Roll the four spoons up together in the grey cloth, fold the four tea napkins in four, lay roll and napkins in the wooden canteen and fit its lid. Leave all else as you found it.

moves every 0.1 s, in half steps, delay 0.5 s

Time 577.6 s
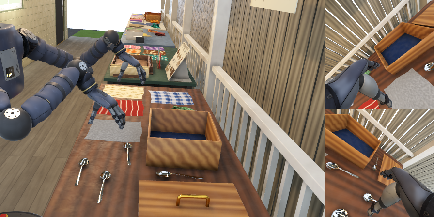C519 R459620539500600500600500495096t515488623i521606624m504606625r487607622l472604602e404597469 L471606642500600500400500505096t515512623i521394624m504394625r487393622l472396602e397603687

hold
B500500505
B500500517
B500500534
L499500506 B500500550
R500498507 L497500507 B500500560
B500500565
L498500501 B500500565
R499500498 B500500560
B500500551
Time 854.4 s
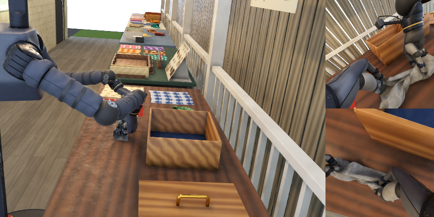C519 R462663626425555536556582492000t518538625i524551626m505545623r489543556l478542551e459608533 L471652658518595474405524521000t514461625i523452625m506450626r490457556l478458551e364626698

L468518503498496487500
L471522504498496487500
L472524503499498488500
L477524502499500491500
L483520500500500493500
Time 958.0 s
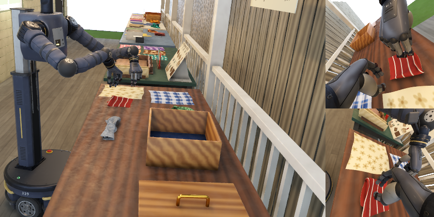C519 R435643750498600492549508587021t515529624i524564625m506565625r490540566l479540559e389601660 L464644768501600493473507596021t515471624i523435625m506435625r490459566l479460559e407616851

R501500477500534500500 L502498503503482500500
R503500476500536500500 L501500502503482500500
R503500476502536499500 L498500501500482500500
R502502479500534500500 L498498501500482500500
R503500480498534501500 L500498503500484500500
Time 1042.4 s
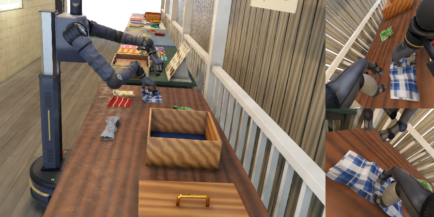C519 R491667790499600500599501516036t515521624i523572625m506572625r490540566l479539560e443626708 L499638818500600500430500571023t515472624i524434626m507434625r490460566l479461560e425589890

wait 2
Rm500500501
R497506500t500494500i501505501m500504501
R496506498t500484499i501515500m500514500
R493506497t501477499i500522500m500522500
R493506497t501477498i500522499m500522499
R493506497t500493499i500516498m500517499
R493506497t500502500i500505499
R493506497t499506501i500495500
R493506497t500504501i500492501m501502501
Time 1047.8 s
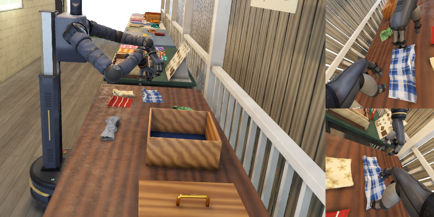C519 R483643772499600500552501586069t515505624i524589625m506589625r490540566l479539560e445607677 L499638818500600500430500571023t515472624i524434626m507434625r490460566l479461560e425589890

R505508511502470499500t500511500i500489500m500488500 L513514488498522501500i500496500
R506508515502468499500t500503500i500495500m500495500 L517516486498526501500
R506508515500468497500t500502500i500497500m500496500 L517516486500526500500
R505508514500466497500t500503500 L517514486500526500500
R505510514500464497500i499498500m500498500 L516514484498526501500
R506510515500466497500i500499500m501500500 L516516484498526501500
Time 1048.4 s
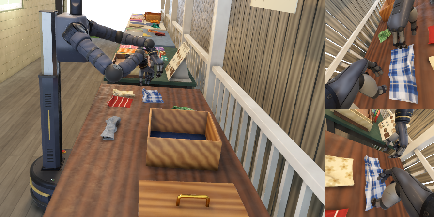C519 R483643773499600499544501590051t515514625i524579625m506580625r490540566l479539560e446607678 L500639817500600500435500576035t515478624i524429626m507428625r490460566l479461560e426590889

R504512519500468500500t500505499i500497499m500497499r500500499l500500499 L516522481501526502500
R504518522500468500500t500501500i500501500m500501500r499500500l501500500 L515526477501524502500
R503524528499476498500i500501500m500501500r499500500e513502535 L511530470500520500500
R501530536499484498500r500500501e512504538 L506534464500516500500
R499536540499488498500t500499500 L502540459502512499500
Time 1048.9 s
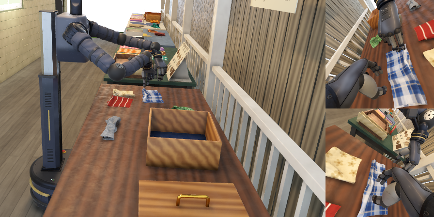C519 R485646777501600500513500599039t515520625i524573625m506573625r490540566l479539560e449606683 L504643812499600499456501590037t515479624i524427626m507427625r490460566l479461560e432593881

R499540540500492500500 L500542458502510499500
R500540534500496500500 L500542466502508499500
R499538526499496498500 L500540476500506500500
R498536514 L501536487
R498532504 L501530494e503506488
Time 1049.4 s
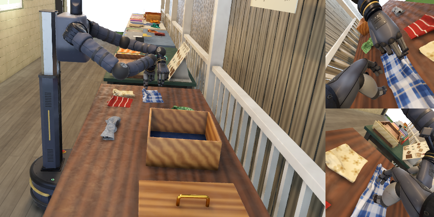C519 R486652785502600500487501599037t515521624i524573625m506573625r490540566l479539560e453607692 L508651805497600499476500597037t515479624i524427626m507427625r490460566l479461560e439597870

R500524500 L499524498
R500514500 L500514500
R500508500 L498508501
hold
L500500500
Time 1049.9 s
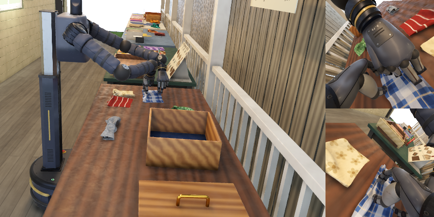C519 R486663793502600499482502598037t515521624i524573625m506573625r490540567l479539560e454611702 L508662797497600500482500598037t515479624i524427626m507427625r490460566l479461560e441602861

hold
hold
R499502498 L500502500
hold
R500504500 L500504500
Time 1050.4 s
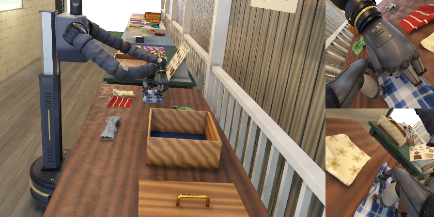C519 R486667793502600499482501598037t515521624i524573625m506573625r490540567l479539560e453613702 L508666797498600500482500598037t515479624i524427626m507427625r490460566l479461560e441603860

hold
R500504500m500500501 L500502500
R500506500 L500502500
L500504500
R499506498500500500500 L500504500
R499506498 L500506500
hold
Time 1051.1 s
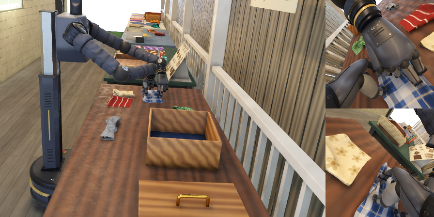C519 R486667793502600499482501598037t515521624i524573625m506573625r490540567l479539560e453613702 L508667797498600500482500598037t515479624i524427626m507427625r490460566l479461560e441603859

Li500499500m499500500
Rt500499500m500501501
L498506501
hold
hold
Rt500505500i500496500m500496500 Lt500495500i500504500m500504500
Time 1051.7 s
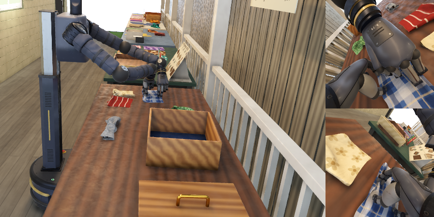C519 R486667793503600500482501598037t515521624i524573625m506572625r490540567l479539560e452613702 L508667797498600500482500598037t515479624i524428625m506427625r490460566l479461560e441603859

L500508500
R499508498i500496500m500495500 Li500504500m500504500
Rt500504500i500496500m500496500 Lt500496500i500504500m500504500
Rt500504500i500496500m500496500 L500508503t500496500i500504500m500504500
Rt500504500i500496500m500496500 Lt500496500i500504500m500504500
Rt500504500i500496500m500496500 Lt500496500i500504500m500504500
Rt500505500i500496500m500496500 Lt500496500i500504500m500504500
Ri500496500m500496500 Lt500496500i500504500m500504500
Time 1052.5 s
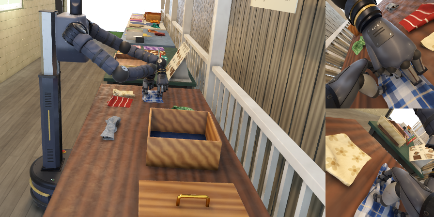C519 R486667793503600500482500598029t515525624i524569625m506568625r490540567l479539560e452614702 L508667796498600500482500598030t515476624i523431625m506431625r490460566l479461560e441604859

R502508499t500505500i500496500m501496500 Lt499496500i500504500m500504500
Rt500505500i500496500m501496500 Lt499496500i500504500m500504500
Rt500505500i500495500m500496500 L500506503t499496500i500505500m500504500
Rt500506499i500495500m500496500 Lt500495500i500505500m500504500
Rt500507499i500495500m500495500 L501508502t500495500i500505500m500505500
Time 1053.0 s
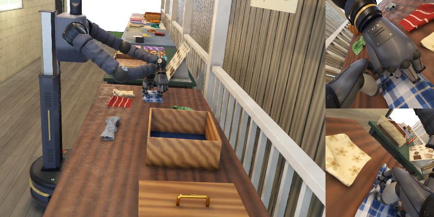C519 R486667793503600500482501598019t515530625i524564625m506563625r490540567l479539560e452614702 L508667796498600500482500598019t516471624i523436625m506437625r490460566l479461560e441604859

R500506497i500494500m500495500 Lt500494500i500505500m500505500
Rt500506500i499494500m500495500 Lt500498500i500505500m500505500
R500508497t500506500i499494500m500494500 Li500506500m500501499
Rt500501499i499493499m500499499 Li500506499
Ri500492498m500500499 Lt499498499i500506499
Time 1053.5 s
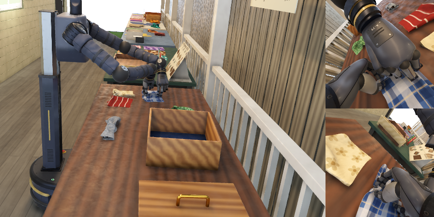C519 R486667793503600500482501598009t515534625i524559626m506557625r490540567l479539560e452613702 L508667797498600500482500598009t515466625i524443625m506442625r490460566l479461560e441604859

Rt501512497i499494498m499495498r500500499l500500499 Lt500489497i499503498m500505498
Rt502519495i498493497m499491497r500500497l500500498 Lt500483494i498505497m500508497r500500497l500500498
Rt502525492i496491496m499489495l500500497 Lt501478492i497508496m500509496l501500497
Rr500500497 Lt502480493r500500497
R500510500r500500497l501500497 Lr500500497l501499497
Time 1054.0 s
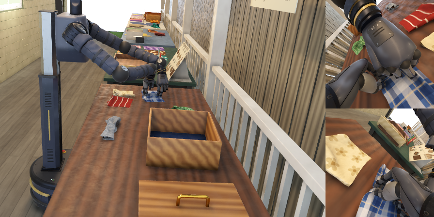C519 R486667793503600500482501598004t515535626i524554627m507554626r490540567l479539560e452613702 L508667796498600500482500598006t516466625i524449626m506443626r490460566l479461560e441603859

Rr500500497 Lm499505498r500500497
Rr500500497l501501498 L500510500l500500498
R499508498r500500497l500500498 Lr500500497l500500498
Rl500500498 Ll500500498
Rr500501497l500500498 Lr500499497l500499498
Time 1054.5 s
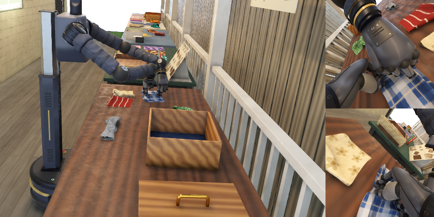C519 R486667793503600500482501598000t515538625i523552626m506553625r490540563l479539557e452613702 L508667797498600500482500598000t515463624i525448625m507448624r490460563l479461557e441603859

R500510500l500501498 Ll500499498
hold
Rr500501499l500501499 Lr500499499l500499499
Rl500501499 L501508502l500499499
R499508498r499501499 Lr500499499
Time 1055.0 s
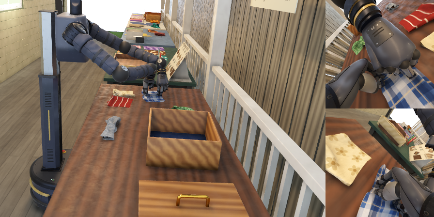C519 R486667793503600500482501598000t514538625i523551626m506553625r490540559l479540553e452613702 L508667796498600500482500598000t515463624i525448625m506449624r490460558l479460553e441604859

Rr499501499l500501499 L501510502r499499499
hold
Rr500502499 Lr499499499
hold
Lr500499500
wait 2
R500502500 L500502500
R500494500 L500494500
R500482500 L501482502
R499472498 L501472502503502500500
R497466500 L501464502
R498460501 L500460500
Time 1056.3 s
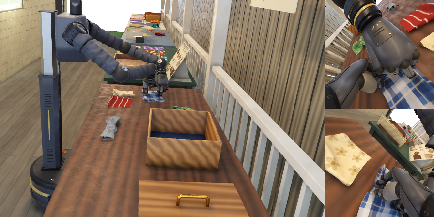C519 R486667793503600500482501598000t515538625i523551626m506553625r490543556l478542551e452613702 L508667797498600500482500598000t515463624i525448625m506449624r490457556l478458551e441604859

R501454502 L500454503
R501450504501500502500 L499450506
R497450507 L500448510503500500500
R497450510503500500500 L499448513506500501500
R496450515506500501500 L497450512506500501500e506466515
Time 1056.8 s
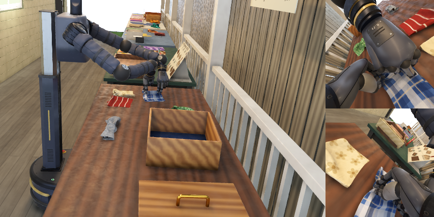C519 R486661793503600499482501598000t514538625i523551626m506553625r490543556l478542551e453611701 L508661797497600501483498599000t515462624i525448626m506449624r490457556l478458551e442601860

R496450518506500501500 L497450517504500502500
R497450520506500501500 L497450520507500503500
R496454522507500503500 L495452521508500501500
R494458529511500502500 L495458528511500502500
R493464535514500502500 L496466535514500502500
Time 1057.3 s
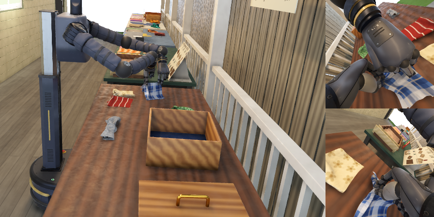C519 R485647795502600501482499598000t514538625i523551626m506553625r490543556l478542551e456607701 L508647799497600504483496598000t515462624i525448626m506449624r490457556l478458551e443595865

R492476540518500504500e500504514 L492476540518500504500
R491486546521500505500 L491484546521500505500
R489496547522500504500 L492494547522500504500
R491502549525500504500 L492500547523500505500
R491504546523500505500 L492504547523500505500
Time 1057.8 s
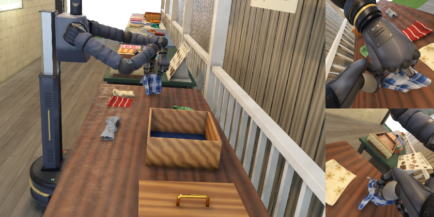C519 R484634802501600510482491598000t514538625i523551626m506553625r490543556l478542551e458603704 L507634806495599512483487598000t515462624i525448626m506449624r490457556l478458551e443586869

R491504543522500504500 L493504545522500504500e501482504
R492506540520500503500 L492504540520500503500e501484504
R493504535517500503500 L494502536517500503500e499486506
R494504529514502502500 L495502528514500502500
R495502523511502502500 L496502522511500502500
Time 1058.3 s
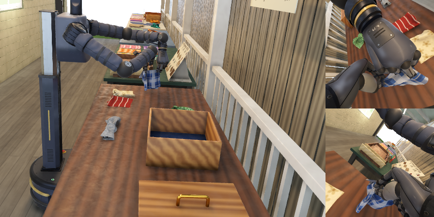C519 R482631816496595530483470594000t514538625i523551626m506553625r490543556l478542551e457608709 L504631820491594532484467593000t515462624i525448626m506449624r490457556l478458551e443580872

R497502517508500501500 L497500517508502501500
R497502512507500500500 L497502512507502503500
R497500507504500499500
L501500502
R499500498
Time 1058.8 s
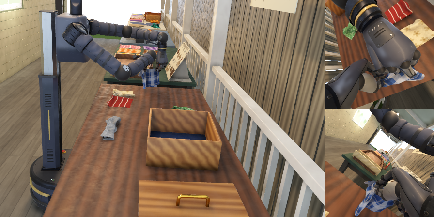C519 R480632826494589545485455588000t514538625i523551626m506553625r490543556l478542551e453615715 L502632830489588547485452586000t515462624i525448626m506449624r490457556l478458551e443577873

hold
hold
hold
hold
hold
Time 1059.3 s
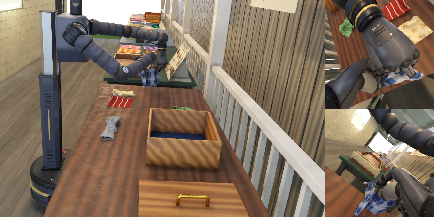C519 R480632829494587549485451586000t514538625i523551626m506553625r490543556l478542551e452617717 L502632833488586550486449585000t515462624i525448626m506449624r490457556l478458551e443576873

hold
hold
hold
hold
hold
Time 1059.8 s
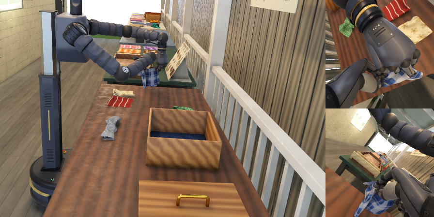C519 R479632829494587549485451586000t514538625i523551626m506553625r490543556l478542551e452617717 L502632833488586550486449585000t515462624i525448626m506449624r490457556l478458551e443576873

R499506496501500502500 L499506496502500499500
R500514493 L501514492
R499520488503500500500 L501520487503500500500
R501524484 L502524486503498500500
R503530480503500500500 L503530480
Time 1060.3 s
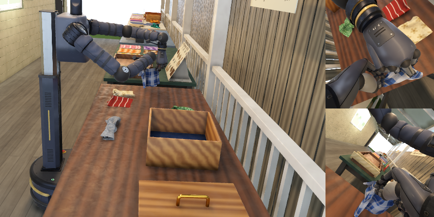C519 R479632829494587549485451586000t514538625i523551626m506553625r490543556l478542551e452617717 L502632833488586550486449585000t515462624i525448626m506449624r490457556l478458551e443576873

R503532476503500500500 L504530475502500499500
R504524468503500500500 L505524469
R506514461 L506514461502500499500
R506508457 L507508458
R506506457 L509506457
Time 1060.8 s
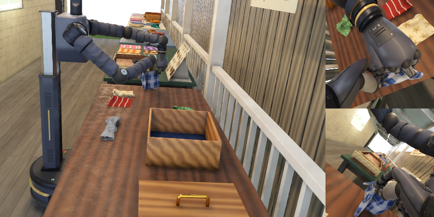C519 R480637826493586550485449585000t514538625i523551626m506553625r490543556l478542551e450619716 L502637830488585552485447583000t515462624i525448626m506449624r490457556l478458551e444578871

R507506458 L509506457
R507506458e494496467 L509506457
R509504457e494496467 L507504458
R506506457e492500469 L507504458
R506508457 L507508458
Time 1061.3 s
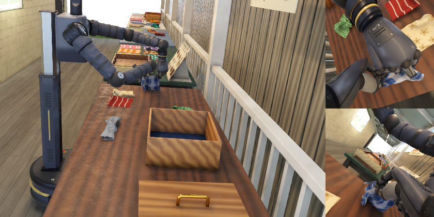C519 R481642816493585552485448584000t514538625i523551626m506553625r490543556l478542551e446623709 L504642820488584553485446583000t515462624i525448626m506449624r490457556l478458551e447581864

R507510458 L507510458
R505512459 L507512458
R504514460497500500500 L505514459497500500500e507500465
R504518460 L504516460
R502520462 L505518462
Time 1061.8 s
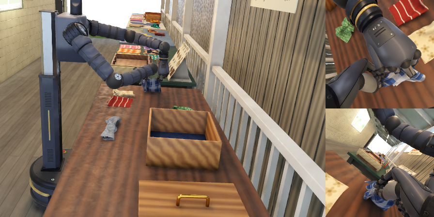C519 R483644804493585552485448584000t514538625i523551626m506553625r490543556l478542551e444623700 L506644808488584553485446583000t515462624i525448626m506449624r490457556l478458551e451582854

R503524463498500501500 L504524465497500500500
R506526467497500500500 L506526467
R504528468497500500500 L505528469
R504528468 L505528469499500498500
R504528468497500500500 L504528468
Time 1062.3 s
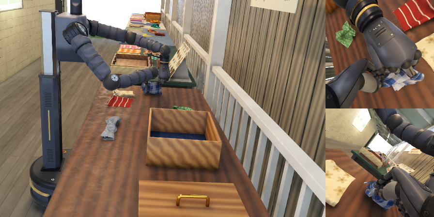C519 R485648792493586550485449585000t514538625i523551626m506553625r490543556l478542551e441623693 L507648796488585551485447584000t515462624i525448626m506449624r490457556l478458551e453583843

R504528468 L506528467497502500500
R504526468 L507526468
R503524470498500501500 L503524470499500498500
R501522474 L504520475
R500518480 L503516480499500498500
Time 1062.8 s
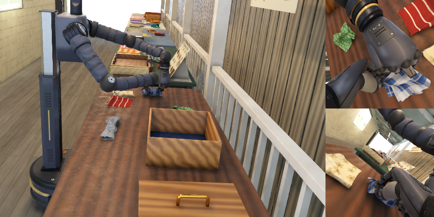C519 R486655783493587549485451586000t514538625i523551626m506553625r490543556l478542551e437625689 L509655787488586550484448584000t515462624i525448626m506449624r490457556l478458551e453587833

R502512486499500498500 L502512486
R500508490 L503508490
R501504494 L501504494
R499502498
R498500501
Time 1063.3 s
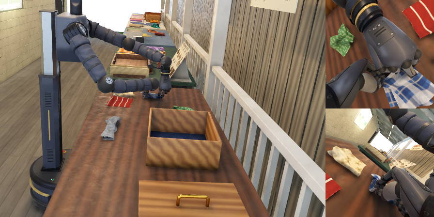C519 R487662775493588548485452586000t514538625i523551626m506553625r490543556l478542551e435625686 L510662779489586549484450585000t515462624i525447626m506449624r490457556l478458551e452590820

hold
hold
Rt503521492m500492496
Rt502514495i499497498m500497498r500499502l500499501 Lt501489496i498505498m500500499r500501502l500501501
Rt501500498i501507500m500506500r500498506l501498505 Lt500501499i499495500m500492501r500502506l500501503
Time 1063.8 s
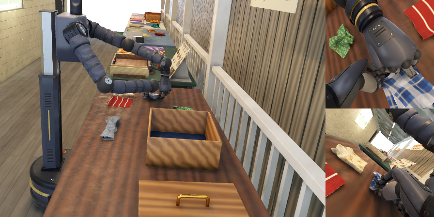C519 R487664773494588548485452586000t514538625i523551626m506553625r490543556l478542551e434626685 L510664777489587549484450585000t515461624i525447626m506449624r490457556l478458551e451591816

Rt501491499i501514500m500512500r500499506l500499506 Lt500510500i499487500m500486501r500502505l501503506
Rt500488500i500514500m500513501r500498508l501498507 Lt500512501i499487500m500486502r500502507l501502507
Rt500488501 Lt500511501i499490499m500492501r500501505l501501505
Rt500495500i500504500m500503500 Lt500504500i500497499
Rl500500501 Lt500501500r500500502l500500501
Rr500500501 Li500501500
hold
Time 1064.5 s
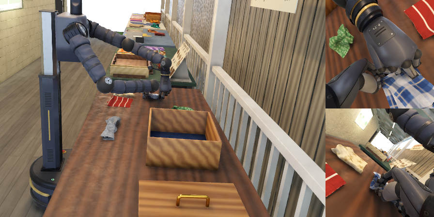C519 R487664773494588547484452586004t515538624i524557625m506558625r490542560l478540555e434626685 L510664777489587549484450585005t515462623i524443626m506442624r490459561l478460554e451591816

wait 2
R500492500497500500500e506490491 L500492500496500501500
R499482498494500499500 L502482499493500500500
R500470500490500497500 L501472502489500498500
R500462503486500498500 L500464503484500499500
R499454506478502496500 L499456508478500496500
